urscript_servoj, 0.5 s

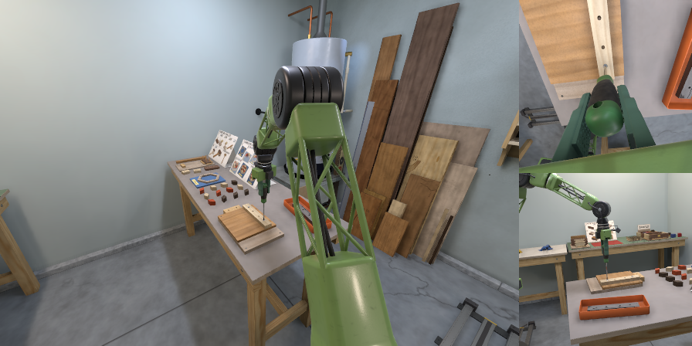R joints 0 32 90 0 58 -30, 884 -6 202, 0 0 -100, 49 -87 0, 32. Torso joints 552. Base. Camera 31 178 670, 91 -17 -38, -19 -98 0
servoj([0.0066, 0.5671, 1.5652, -0.0012, 1.0083, -0.5237])
rq_move(175)
set_torso([0.552])
set_base([0.000, 0.000, 0.0000])

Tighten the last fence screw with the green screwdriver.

servoj([0.0065, 0.5674, 1.5664, -0.0014, 1.0071, 0.2707])
rq_move(199)
